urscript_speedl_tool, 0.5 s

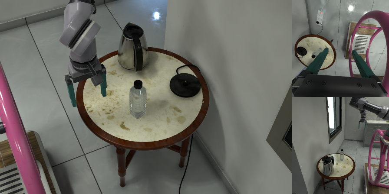R -147 897 740, 0 100 0, -90 0 -43, 80. Camera 1898, 2 77 64, 100 -2 0

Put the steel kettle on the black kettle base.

speedl(in_tool([-0.126, -0.079, 0.066, 0.07, 0.08, -0.30]), a=5)
rq_move(135)
